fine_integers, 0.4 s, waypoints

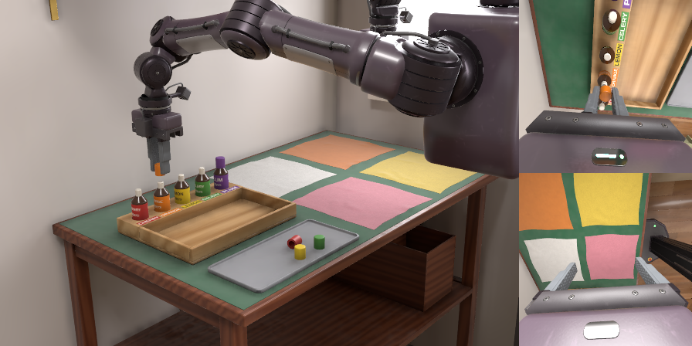R 420 -211 262, 0 0 -100, -100 -1 0, 110. L 654 284 135, 0 0 -100, -100 -1 0, 21. Base. Camera -446 1172 598, 64 -70 -33, -74 -67 -3
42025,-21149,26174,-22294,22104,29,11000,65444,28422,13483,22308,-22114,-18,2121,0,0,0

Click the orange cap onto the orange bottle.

41988,-21142,26197,-22295,22104,27,11000,65919,28367,13304,22338,-22140,2,1164,-2,4,1
